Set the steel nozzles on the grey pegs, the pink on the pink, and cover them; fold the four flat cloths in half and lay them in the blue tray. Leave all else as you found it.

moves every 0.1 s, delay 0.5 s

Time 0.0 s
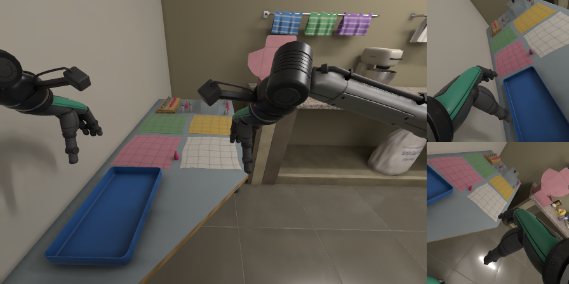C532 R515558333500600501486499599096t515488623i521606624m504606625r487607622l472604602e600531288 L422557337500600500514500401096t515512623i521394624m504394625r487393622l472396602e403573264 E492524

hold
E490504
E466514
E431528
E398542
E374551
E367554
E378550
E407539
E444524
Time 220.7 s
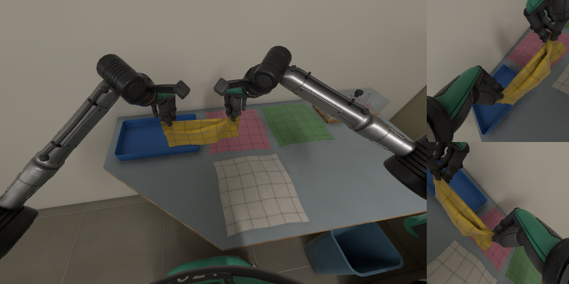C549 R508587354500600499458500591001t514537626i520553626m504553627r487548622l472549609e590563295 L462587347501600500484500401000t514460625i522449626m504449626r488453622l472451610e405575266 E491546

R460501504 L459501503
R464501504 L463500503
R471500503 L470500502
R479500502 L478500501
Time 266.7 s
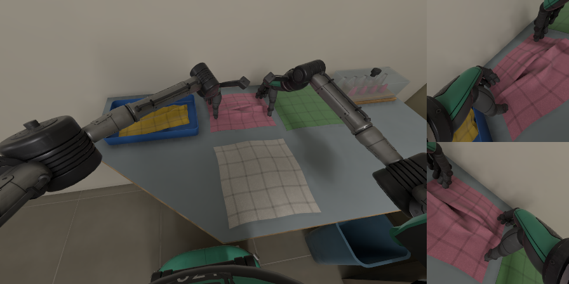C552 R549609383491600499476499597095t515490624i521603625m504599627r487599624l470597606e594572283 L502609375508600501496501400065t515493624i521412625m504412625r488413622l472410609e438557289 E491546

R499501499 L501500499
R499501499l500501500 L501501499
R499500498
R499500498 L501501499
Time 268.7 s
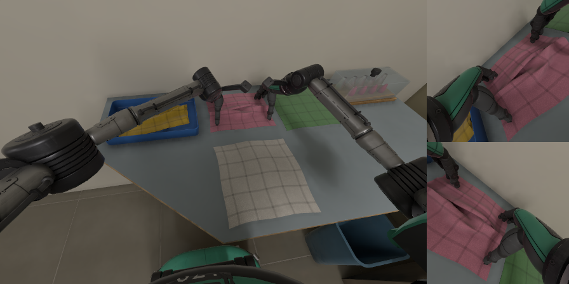C552 R548611381491600500476498597096t515488623i521606624m504606625r487607622l472604603e594573281 L504612374508600502496502400096t515512623i521394624m504394626r488393621l471395602e438558288 E491546

L500502499
R500501500
L500502500
R500501500
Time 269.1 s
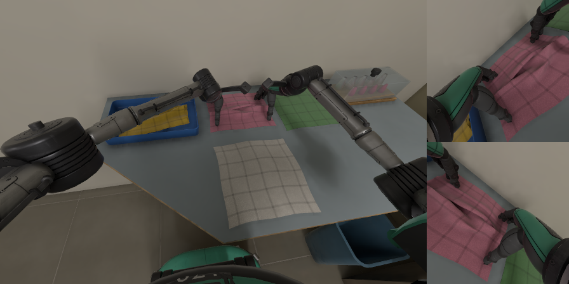C552 R548612381491600500476498597096t515488623i521606624m504606625r487607622l472604603e595573281 L504612374508600502496502400096t515512623i521394624m504394626r488393621l471395602e438557289 E491546

hold
R500501500500500500500 Lt501501500
hold
hold
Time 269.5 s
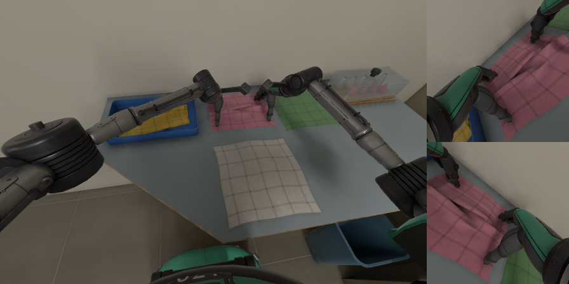C552 R549612381491600500476498597096t515488623i521606624m504606625r487607622l472604603e595572281 L504613374508600502496503400096t515512623i521394624m504393625r488393621l471395602e438557289 E491546

Rm501500501
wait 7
Rm500500499
hold
hold
hold
hold
Lt499500500
Rm501499501
Rt500501500
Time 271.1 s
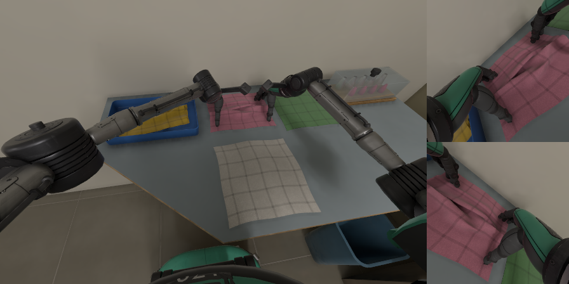C552 R549612381491600500476498597096t515488623i521606624m504607625r487607622l472604603e595572281 L504613374508600502496503400096t515512623i521394624m504394625r488393621l471395602e438557289 E491546

Lm501501500
hold
Rt499500500
Lt501500500
Rt500501500 Lt501500500
Lt500499500
Rt500502500 Lt500499500
hold
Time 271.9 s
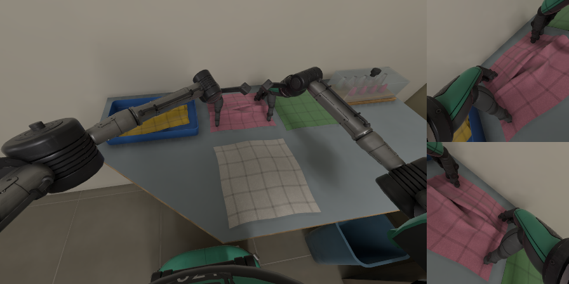C552 R549612381491600500476497597096t515488623i521606624m504606625r487607622l472604603e595572281 L504613374508600502496503400096t515513623i521394624m504394625r488393621l471395602e438557289 E491546

Rt500502500m500499500
Rt500503500
hold
R500501498 L501501497
R500501495t500501501 L501501494
R501501493 L501501492
R501501492 L500501492m500502501
R502502491t502497499m500500501 L501501492
R502502491t502496499m500501500 L501501492500500500500
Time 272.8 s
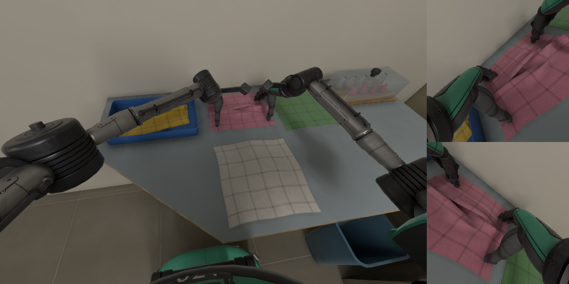C552 R549612381491600500476498597096t515491623i521606624m504606625r487607622l472604603e595572281 L504613374508600502496503400096t515513623i521394624m504393625r488393621l471395602e438557289 E491546

R502502492 L501501492
R501502492 L501502492m499504500
R501502492m500499500 L501502492t500501499
R501502492t501497499 L501502491
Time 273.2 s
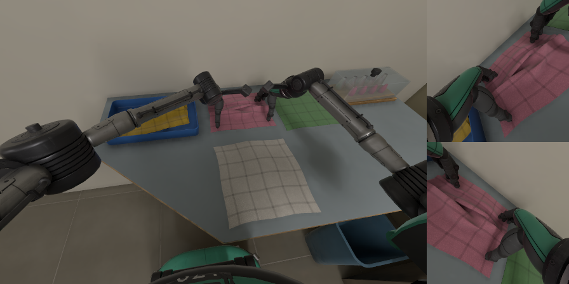C552 R549612379491600500476498597095t514496624i521606624m504606625r487607622l472604603e597572279 L504613371508600502496503400096t515511623i521394624m505392625r488393621l471395602e436558288 E491546

R502502492 L501502491m500501500
R502501492m500498500 L501502491t501502499
R502501492t501497500 L501501491t501501500m501501501
R502501492m500497500 L501501491t501499501
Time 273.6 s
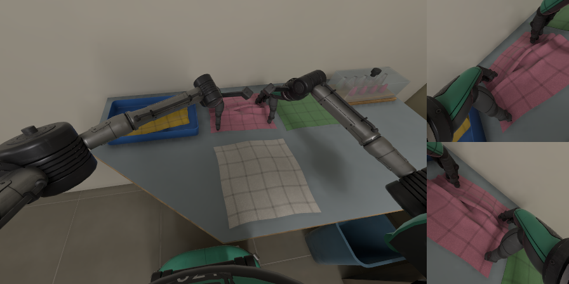C552 R549612376491600500476498597096t516495624i521606624m504607625r487607622l472604603e598572277 L504613369508600503496503400096t515510623i521394624m504393625r488393621l471395602e435559287 E491546

R502501492m500497501 L501501492t501499501
R502501492 L501502492t501500500
R501502492 L501502492m500501500
R501502492t500498499 L501502491t502503499
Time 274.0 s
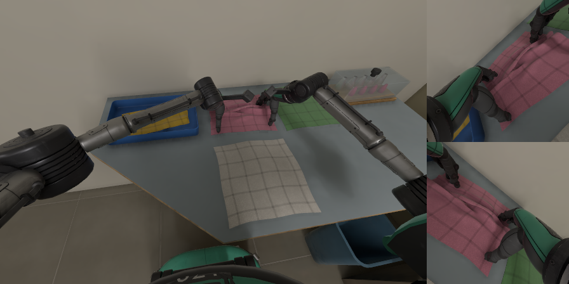C552 R550612373491600500476498597096t516495623i521606624m504608625r487607622l472604603e600572275 L505613366508600502496503400096t515509623i521394624m504394625r488393621l471395602e433560287 E491546

Lm500499500
R501502497t500497499
hold
Rt499498500 L500502499m499500500
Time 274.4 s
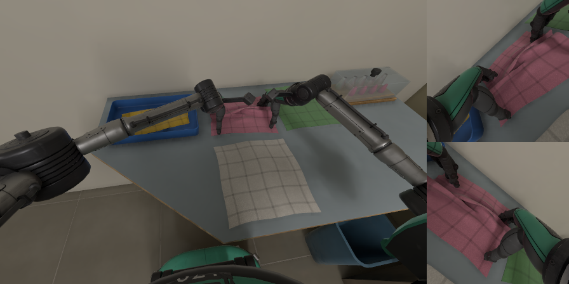C552 R550612370491600500476498597096t517494624i521606624m504607625r487607622l472604603e603572272 L505613363508600502496503400095t515504624i521394624m504395626r488393621l471395602e431561286 E491546

Rt499498500
hold
hold
hold
